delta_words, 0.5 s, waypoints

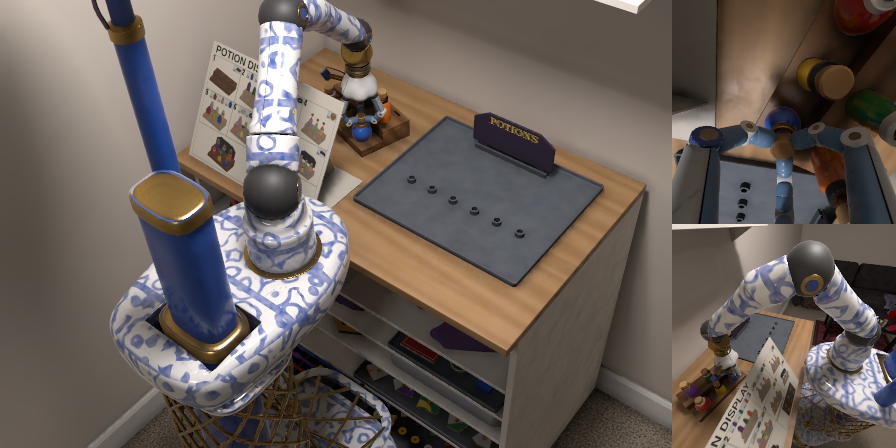R -32 1335 1678, 0 100 1, 84 -1 54, 18, tips 0 -18 130, 13 9 130, -14 9 130. Base. Camera 1409, -5 71 70, 100 7 0

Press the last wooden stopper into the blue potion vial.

R down 17 tipaway 0 close 15t500513493i484490488m516490489 B500500500
